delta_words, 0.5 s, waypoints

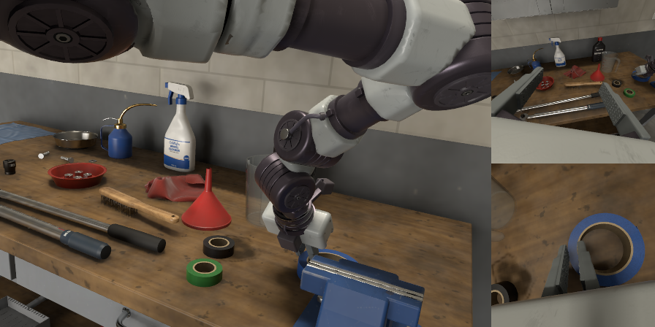R 146 373 704, 32 79 51, 85 0 -53, 16. L -451 57 635, 56 21 80, 73 32 -60, 104. Camera 394, 2 28 96, 100 -7 0

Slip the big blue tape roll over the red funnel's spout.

R left 55 up 110 away 8 ccw 6 close 16 L right 0 tipaway 0
